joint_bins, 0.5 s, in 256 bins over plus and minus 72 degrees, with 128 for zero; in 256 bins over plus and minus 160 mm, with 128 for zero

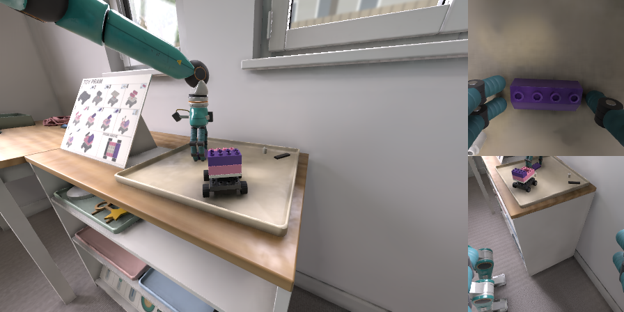R joints 17 68 44 118 128 -89 49, 364 -303 294, 22 82 -52, 97 -23 5, 126, tips 0 -75 146, 12 74 147, -12 74 147. L joints 89 89 -85 90 -83 67 58, 500 453 25, 0 1 -100, 80 60 1, 76, tips 0 47 146, 12 -46 146, -12 -46 146. Torso joints 405. Base. Head 38 22. Camera 172 57 211, 73 57 -37, 62 -79 0

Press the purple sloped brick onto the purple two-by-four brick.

128 128 128 128 128 128 128 255 128 128 128 128 128 128 128 128 128 128 128 128 128 128 128 128 89 128 109 125 128 142 127 128 142 127 128 128 128 128 128 128
